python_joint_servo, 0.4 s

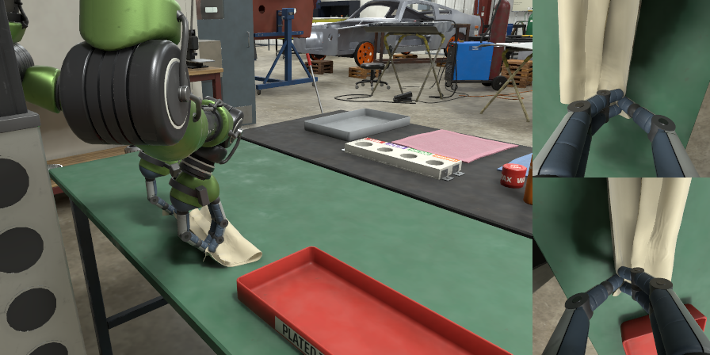R joints -38 -27 105 24 -99 50, 197 -94 44, 14 -3 -99, 97 -21 15, 0, tips 0 -7 146, 12 4 147, -12 3 147. L joints -33 -20 101 11 -110 22, 244 98 45, 14 -3 -99, -97 21 -15, 0, tips 0 4 146, 12 -5 147, -12 -5 147. Torso joints 811. Base. Camera -230 -706 450, 65 68 -35, 72 -70 -2
right.servo_j([-0.658, -0.463, 1.834, 0.420, -1.730, 0.865])
right.gripper.move(0.000)
right.move_thumb(0.000, -0.007, 0.146)
right.move_index(0.012, 0.004, 0.147)
right.move_middle(-0.012, 0.003, 0.147)
left.servo_j([-0.579, -0.351, 1.763, 0.201, -1.925, 0.386])
left.gripper.move(0.000)
left.move_thumb(0.000, 0.004, 0.146)
left.move_index(0.012, -0.005, 0.147)
left.move_middle(-0.012, -0.005, 0.147)
torso.move(0.811)
base.move(0.000, 0.000, 0.000)

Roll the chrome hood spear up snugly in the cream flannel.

right.servo_j([-0.502, -0.383, 1.834, 0.304, -1.799, 0.735])
right.move_thumb(0.000, 0.023, 0.127)
right.move_index(0.012, -0.020, 0.133)
right.move_middle(-0.012, -0.019, 0.134)
left.servo_j([-0.529, -0.252, 1.737, 0.146, -1.922, 0.335])
left.move_thumb(0.000, -0.024, 0.126)
left.move_index(0.012, 0.017, 0.133)
left.move_middle(-0.012, 0.017, 0.134)
